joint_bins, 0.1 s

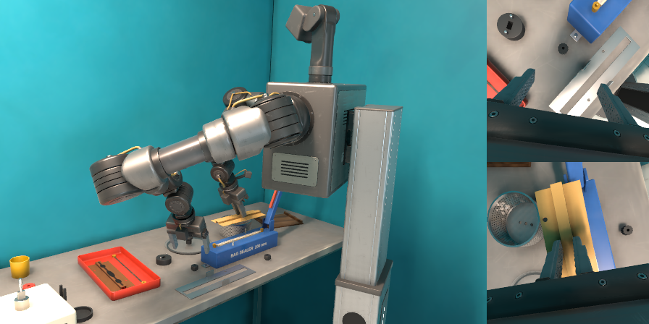R joints 92 10 -133 108 -74 2 116, 399 -255 144, -16 -45 -88, -94 35 -1, 17. L joints 66 30 -98 114 -51 -26 -99, 412 67 119, 9 -43 -90, -98 -20 0, 97. Torso joints 834. Base. Camera -288 1141 656, 43 -88 -20, -89 -45 4

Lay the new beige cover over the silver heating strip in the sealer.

121 120 129 128 127 127 136 28 128 128 128 128 128 128 128 225 128 128 128 128
